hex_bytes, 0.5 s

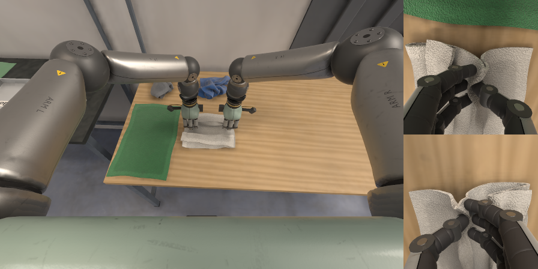R 129 638 461, 0 100 0, -4 0 -100, 3, tips 0 -11 145, 23 1 145, 0 9 147, -23 1 147. L -48 639 465, 0 100 0, 5 0 100, 3, tips 0 10 144, 23 -2 145, 0 -11 147, -23 -2 146. Base. Head 0 57. Camera 1498, 0 84 54, 100 0 0

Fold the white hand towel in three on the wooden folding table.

7FC8EB431800800800FFF8008008008008008008008008008008008007FC70642D800800800FFF800800800800800800800800800800800800800800800800800
